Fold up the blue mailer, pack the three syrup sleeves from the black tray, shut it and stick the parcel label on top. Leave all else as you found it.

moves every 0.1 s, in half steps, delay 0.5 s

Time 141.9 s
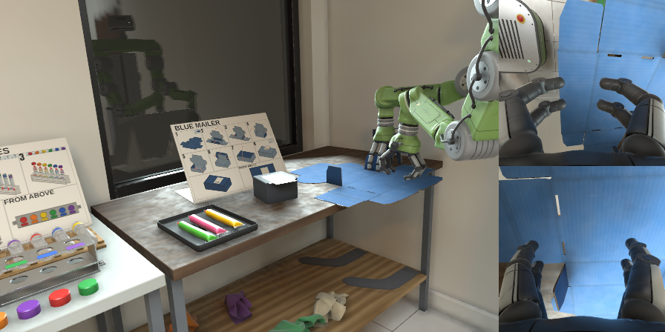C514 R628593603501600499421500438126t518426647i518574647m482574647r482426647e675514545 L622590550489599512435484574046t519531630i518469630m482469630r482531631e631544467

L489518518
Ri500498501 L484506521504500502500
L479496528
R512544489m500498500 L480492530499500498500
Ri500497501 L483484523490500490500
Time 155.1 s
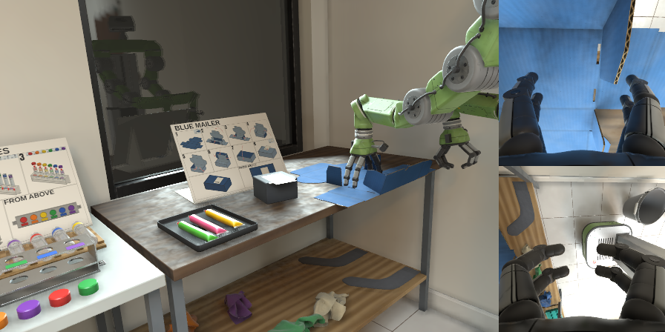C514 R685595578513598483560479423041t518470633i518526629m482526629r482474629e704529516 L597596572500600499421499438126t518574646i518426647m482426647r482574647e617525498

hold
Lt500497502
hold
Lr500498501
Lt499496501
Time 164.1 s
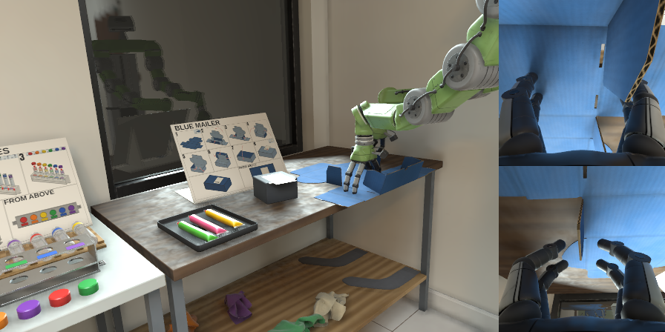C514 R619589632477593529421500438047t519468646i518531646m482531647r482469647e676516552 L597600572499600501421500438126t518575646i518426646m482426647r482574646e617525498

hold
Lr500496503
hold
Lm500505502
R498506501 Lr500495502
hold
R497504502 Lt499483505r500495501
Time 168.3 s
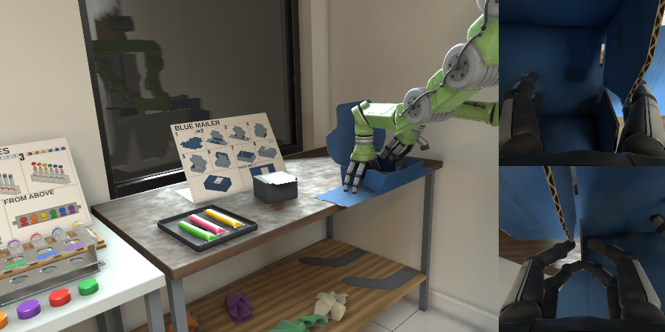C514 R636585607466581549417500444017t519483646i518516647m482505644r482495644e701532515 L597600572499600501421500438126t518574647i518426647m482426647r482574647e617525499

Rm500494498r500511495 L504524486
Rm500497499r500506498 L503502485
Rr500507497 L502480483501500502500r500496501
Rm500495498r500508496 L499464482505500504500t501493502m500501500r500499500
Rm500493498r500509496 L495454475508500507500t501504499i500498500m500498499r500503499
Rm500490497r500510496 L493456467509500508500t500511497i500485497r500504499
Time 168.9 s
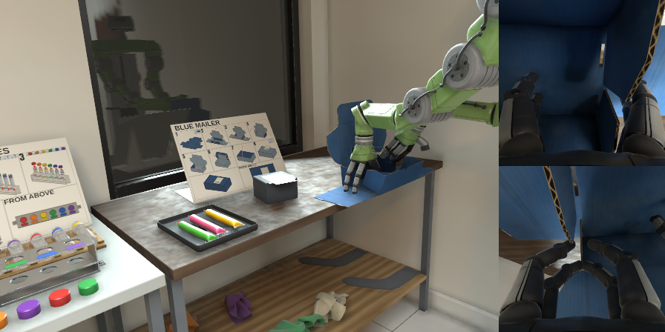C514 R636585607467581549417500444017t519483646i518516647m482504643r482495644e701532515 L597600572500600501421500438126t518574647i518426647m482426647r482574647e617525499

Rm500487496r500511496 L491460464510500510500t500511496i500483495
Rm500487495r500510496 L489466469510502510500i500487496
Rm500486494r500505498 L493478479m500499500
Rm500490494r500503498 L497490490504500502500
Rm500495497r500503499 Lt500501500
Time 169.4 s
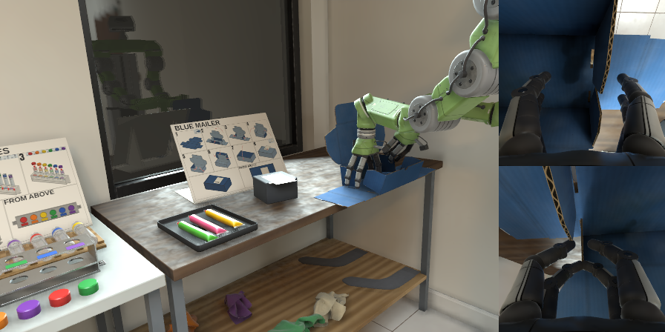C514 R636585608466580549417500444017t519483646i518516647m482505644r482496643e701532514 L597592567497600504421500438106t519564650i518442651m482428647r482571647e618529491

Rm500498498r500506498
Rr500510496
Rr500513495
Rm500495498r500514494
Rm500492498r500513494
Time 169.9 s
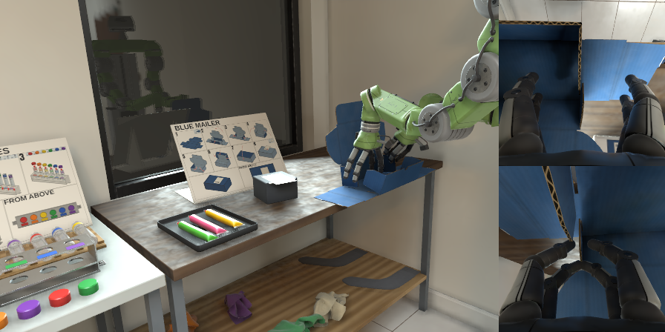C514 R636585608467580549417500444017t519483646i518516647m482503643r482494644e701532515 L595586562491599511421500439126t518573646i518426647m482426647r482573647e621534482

Rm500488496r500513494 L501500497
Rr500505498 L501498495
Rm500487495r500502499
Rm500486495r500501499 L500500496
Rm500486493
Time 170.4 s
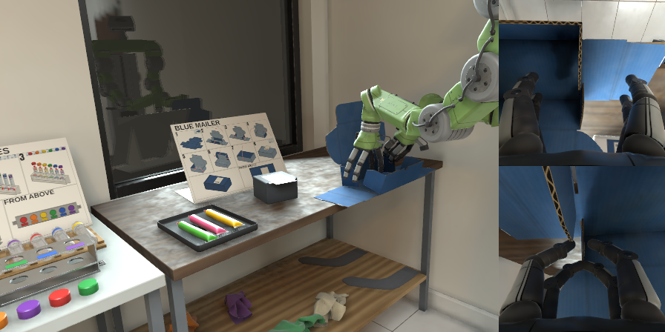C514 R636585608467580549417500444017t519483646i518516647m482507644r482498643e701532515 L595586562491599511421500439126t518574647i518426647m482426647r482573647e621534481

Rm500486493r500506497
Rm500488492r500510496
Rm500496497r500514494 Lt500496500i500500499m500500499r500500499
Rm500499499 Lt500492502i500509502m500509502r500491502
Rm500499500 Lt500473507i500520506m500520506r500480506
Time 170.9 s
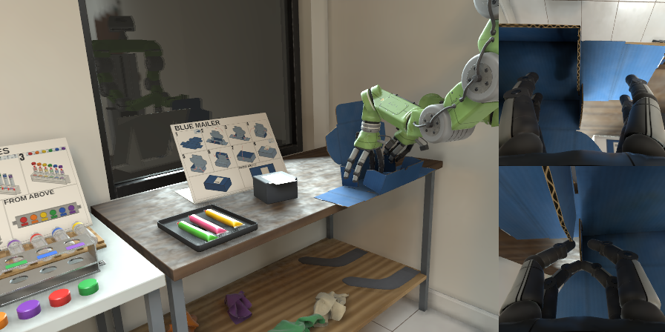C514 R636585608467580549417500444017t519483646i518516647m482503644r482493644e701532514 L595586561491599511421500439126t518574647i518426647m482426647r482573647e621534481

Rm500498500r500513495 L500500500t500469506i500520505m500520505r500480505
Rm500495499r500513495 Lt500469505i500520504m500520504r500480504
Rm500491497r500511496 Lt500468500i500520502m500518502r500483502
Rm500487495r500506497 Lt500471498i500520501m500515501r500486501
Rm500486494r500502499 Lt500479496i500520499m500511499r500489499
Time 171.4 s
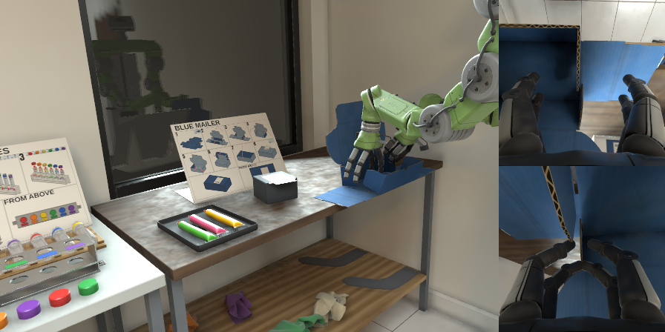C514 R636585608467580549417500444017t519483646i518516647m482505643r482496643e701532514 L595586561491599511421500439122t518568648i518431648m482430648r482569648e621534481

Rm500485493r500501499 Lt500485494i500520498m500508499r500493499
Rm500484492 Lt500489493i500519497m500506498r500494498
Rm500485492r500506497 Lt500491494i500519496m500506498r500494498
Rm500492496r500510495 Li500518495m500506498r500494498
Rm500498499r500514494 Li500514495m500506498r500494498
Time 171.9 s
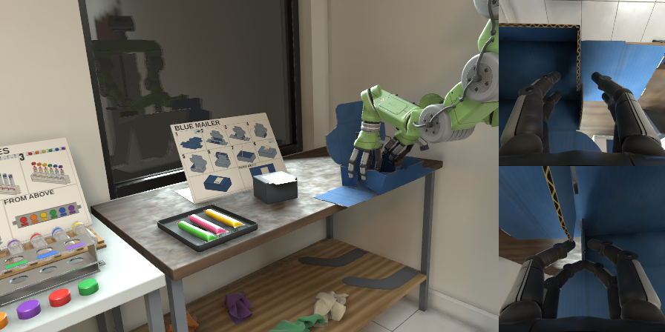C514 R636585608467580549417500444017t519483646i518516647m482506644r482497644e701532514 L595586561491599511421500439040t518518653i518462653m482458653r482542653e621534481

R502510496500500500500m500500499r500515494 L500500500i500512495m500506498r500494498
R504512495501500502500m500499499r500514494 L498504504t500497498i500514493m500506497r500494497
R505514493505500504500m500496498r500513494 L493508508t500495496i500517492
R505514493506500503500m500491497r500505498 L492510509t500493496i500517492
R507514492507500505500m500487496r500501499 L492510509t500491496i500517492r500499499
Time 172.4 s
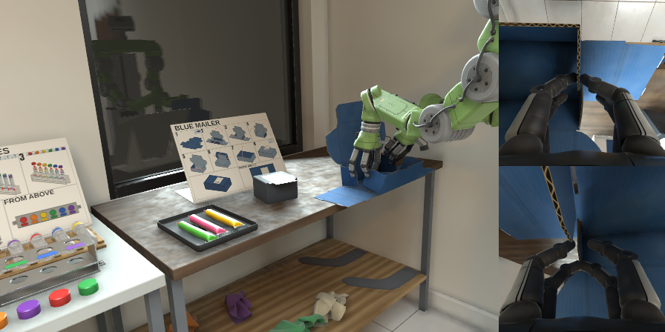C514 R636585608467580549417500444017t519483646i518516647m482502643r482493644e701532514 L595586561491599511421500439000t518504645i518488648m482469650r482532650e621534481

R507514492507500505500m500488496r500501500 L493512508t500489497
R507514492505500504500m500487495r500502499 L494512506t500488497i500517492
Rr500506498 L497508502
R503512498500500500500m500495497r500509496
R502510499m500498499r500514495
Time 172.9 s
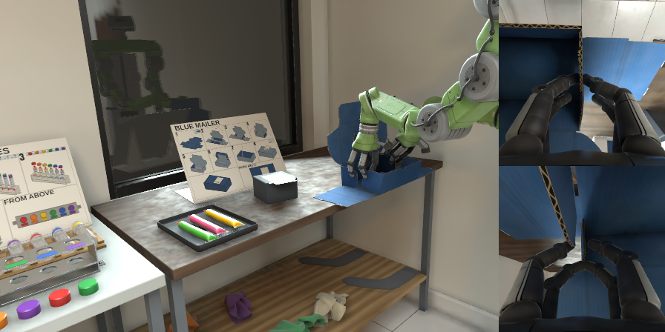C514 R636586607464577553417500444017t519483646i518516647m482506644r482497643e703533512 L593588563491599511421500439000t518506644i518491647m482475647r482525647e620534482

Rm500499499r500514494
Rr500514494
Rm500495497 Lt500498497m500503500r500497500
Rm500490496r500506497 Lt500497495m500513498r500488499
Rm500486494r500502499 Lt500496493r500488499
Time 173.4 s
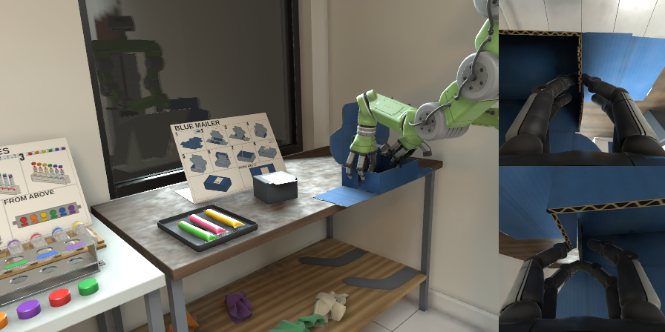C514 R637586606461574556417499444017t519483646i518516647m482503643r482494644e705534509 L592589564491599511421500439000t518504646i518490647m482476647r482524646e619533484

Rr500501499 Lt500492492i500513493m500513498r500488498
Rm500486494r500502499 Lt500488492i500511494m500512497r500487497
Rm500490496r500505498 L500500500t500486494i500509495m500510498
Rm500497499r500509496
Rm500499500r500514495
